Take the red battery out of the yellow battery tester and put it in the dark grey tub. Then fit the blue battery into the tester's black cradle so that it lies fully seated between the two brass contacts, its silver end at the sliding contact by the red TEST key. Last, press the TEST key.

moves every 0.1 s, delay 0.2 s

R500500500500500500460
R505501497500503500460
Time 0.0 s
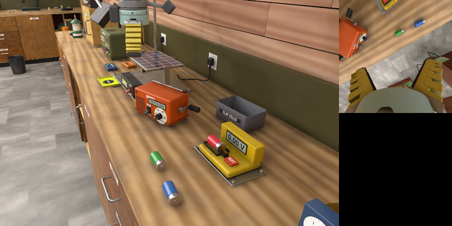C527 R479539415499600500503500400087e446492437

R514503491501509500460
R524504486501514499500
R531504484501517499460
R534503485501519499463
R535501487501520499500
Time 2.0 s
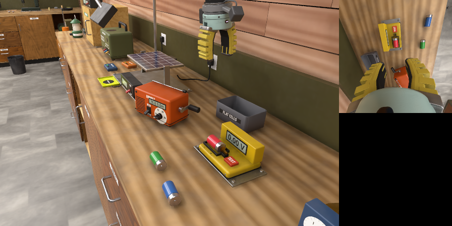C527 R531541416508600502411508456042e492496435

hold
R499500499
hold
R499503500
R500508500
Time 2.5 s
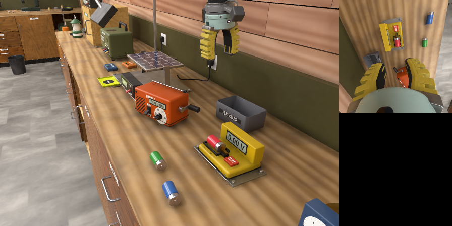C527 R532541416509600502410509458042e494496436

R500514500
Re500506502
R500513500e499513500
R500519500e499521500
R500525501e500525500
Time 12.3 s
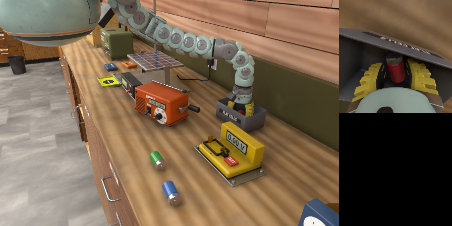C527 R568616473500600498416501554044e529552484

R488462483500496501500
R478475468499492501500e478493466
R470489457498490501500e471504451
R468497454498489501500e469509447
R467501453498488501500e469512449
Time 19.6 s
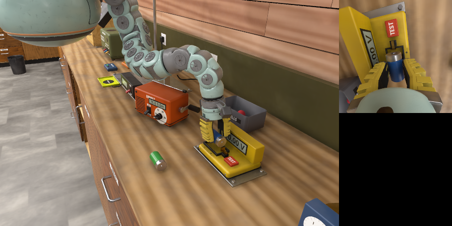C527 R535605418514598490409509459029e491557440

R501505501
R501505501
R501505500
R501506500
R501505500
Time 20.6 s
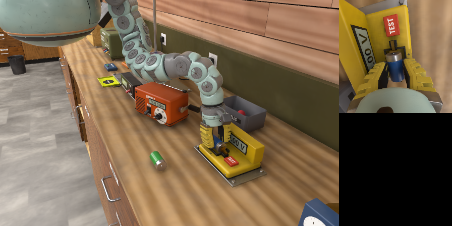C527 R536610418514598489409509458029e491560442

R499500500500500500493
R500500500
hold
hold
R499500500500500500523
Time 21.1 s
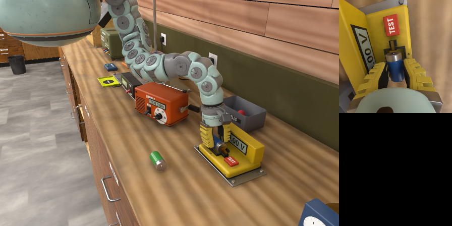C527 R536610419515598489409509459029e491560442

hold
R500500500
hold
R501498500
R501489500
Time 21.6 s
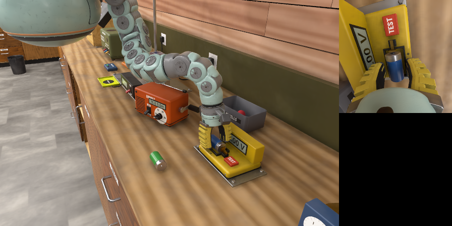C527 R535610418514598489409508459047e491560442

R501481497500500500460
R504480489501500500460
R507485482501500500460
R510492477501500501500
R512497473501500501460
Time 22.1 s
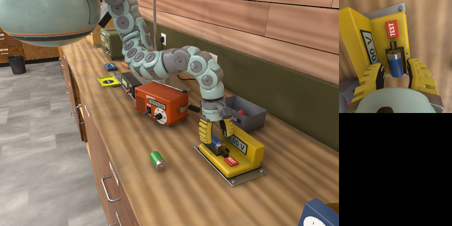C527 R536604416514598490409509459047e494555439

R512500473501500501460
R511501474501500500500
R511504476500500500500
R509507480500500501500
R506510487
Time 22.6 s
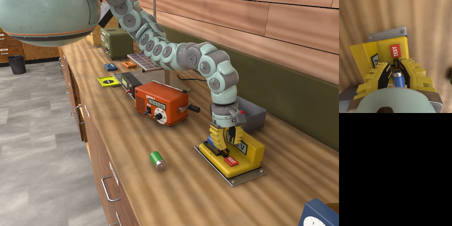C527 R542603403514599493409510459011e510547438

R502513492
R499516497
R499514498499500500500
R500512500
R500509500
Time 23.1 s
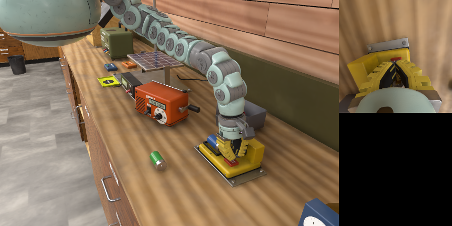C527 R544609398513599493409509459000e515545434

R500507500
R500506499
hold
hold
R500503500
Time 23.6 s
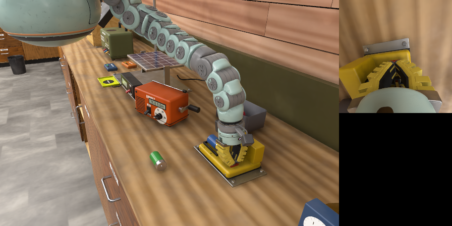C527 R544612398512599493409509459000e515545434

R499496499
R497488499500500499540
R491478497500500500540
R484471496500500500540
R478470496500500500540
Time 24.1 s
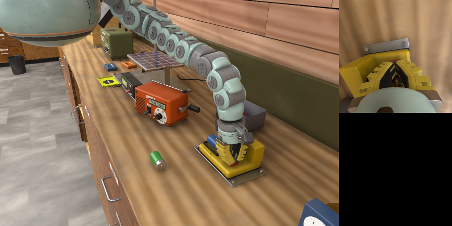C527 R543610398513599493409509459000e515545434

R475472495500500500540
R478479496500500500540
R485485497501500500540
R493493499501500500540e492500496
R497498499501500500540
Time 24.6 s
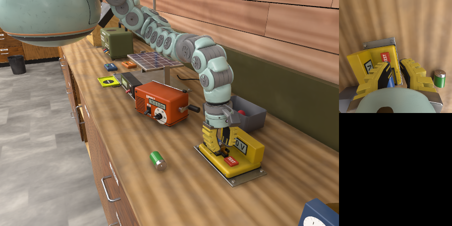C527 R533596396513599492409509459028e505541435

R499500500500500500540
R501500500500500500537
hold
R500500500
hold
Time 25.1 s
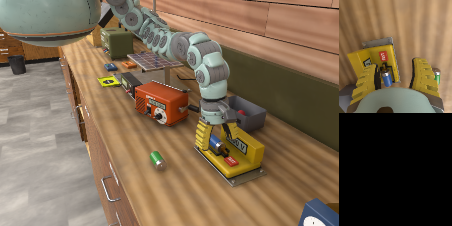C527 R532595395513599493409509459071e504542435

hold
hold
hold
hold
hold
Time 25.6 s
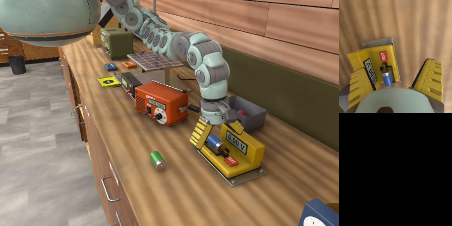C527 R531595395513599493409509459087e504541435

hold
hold
hold
hold
hold
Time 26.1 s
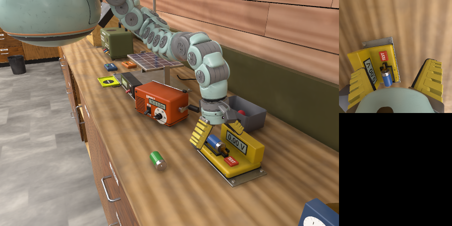C527 R531595395513599493409509459087e504541435

hold
hold
hold
hold
hold
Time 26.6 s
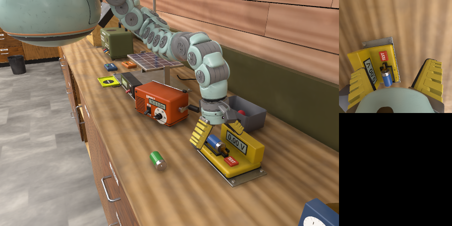C527 R531595395513599493409509459087e504541435

done
